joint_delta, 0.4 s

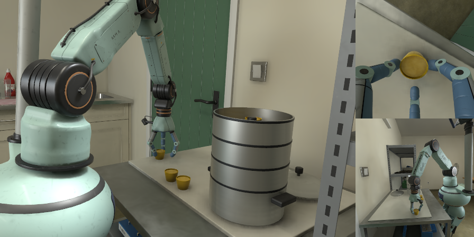R joints -32 40 106 -6 30 36, 404 264 43, 0 0 -100, 100 2 0, 55, tips 0 -35 147, 27 16 148, -36 21 147. Torso joints 306. Base. Camera -121 -662 394, 53 83 -19, 85 -53 3

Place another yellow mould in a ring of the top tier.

R507487510502502496484t500504499i497497500m500500500 B500500500
